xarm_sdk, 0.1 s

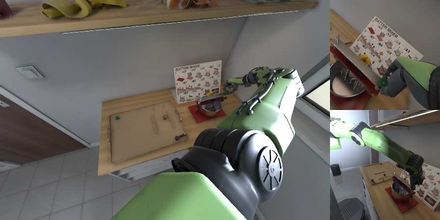R 255 -766 195, 1 1 -100, 98 -20 1, 12, tips 10 28 125, 18 65 126, 7 45 70, -10 42 61. Base. Head -41 53. Camera 107 -50 739, 46 -40 -80, -65 -76 0
arm.set_servo_cartesian([254.9, -765.8, 194.5, 179.6, -0.8, 78.4])
arm.set_gripper_position(110)
arm.move_thumb(10.2, 27.8, 124.6)
arm.move_index(18.2, 65.5, 125.6)
arm.move_middle(6.8, 45.1, 69.6)
arm.move_ring(-9.9, 41.7, 61.4)
base.move(0.0, 0.0, 0.0)
head.move(-40.8, 52.7)

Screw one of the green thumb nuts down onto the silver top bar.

arm.set_servo_cartesian([254.5, -764.8, 195.3, 179.7, -0.7, 78.3])
arm.set_gripper_position(0)
arm.move_thumb(16.3, 35.8, 121.5)
arm.move_index(16.4, 58.4, 122.6)
arm.move_ring(-9.9, 41.7, 61.1)
